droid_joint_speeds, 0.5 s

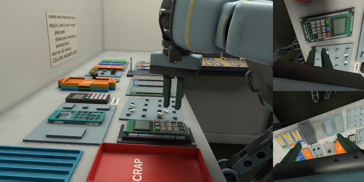R joints 157 34 -89 102 -54 104 -107, 409 -139 321, 0 0 -100, 0 100 0, 110. L joints 108 66 -75 132 90 -97 -42, 383 279 61, 0 0 -100, 95 -30 0, 18. Torso joints 376. Base. Camera 399 785 250, 14 -94 -31, -99 -15 2

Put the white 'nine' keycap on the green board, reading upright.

[-0.01, 0.00, -0.01, 0.01, -0.01, -0.01, 0.00, 0.00, -0.05, -0.30, -0.01, -0.06, -0.08, -0.02, 2.11, 0.84, 0.006, 0.000, 0.000, 0.000]
